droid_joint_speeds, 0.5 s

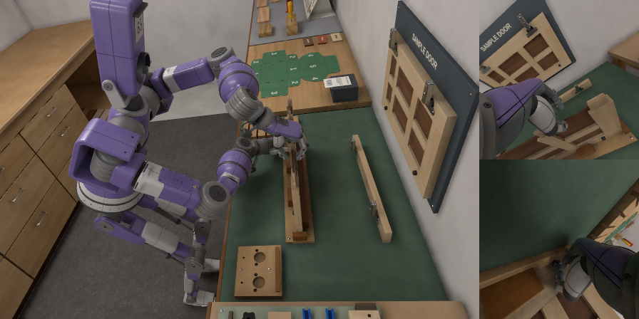R joints 80 6 -88 86 -9 -49 -40, 569 162 40, 99 1 -12, -8 84 -54, 0, tips 17 41 105, 20 50 107, 6 45 63, -10 43 56. L joints 132 0 -90 79 63 -87 83, 573 -121 265, 4 0 -100, -100 -6 -4, 22, tips 15 -28 124, 24 -65 125, 7 -65 125, -10 -40 66. Torso joints 389. Base. Camera 592 -816 908, -18 72 -67, 98 7 -19

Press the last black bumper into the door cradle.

[-0.05, 0.07, -0.01, 0.26, -0.04, -0.20, -0.01, 0.86, -0.007, -0.063, 0.028, -0.012, 0.067, 0.026, 0.000, -0.001, 0.012, 0.000, -0.006, 0.018, 0.00, 0.00, 0.00, 0.00, 0.00, 0.00, 0.00, 0.77, 0.000, 0.000, 0.000, 0.000, 0.000, 0.000, 0.000, 0.000, 0.000, 0.000, 0.000, 0.000, 0.000, 0.000, 0.000, 0.000]
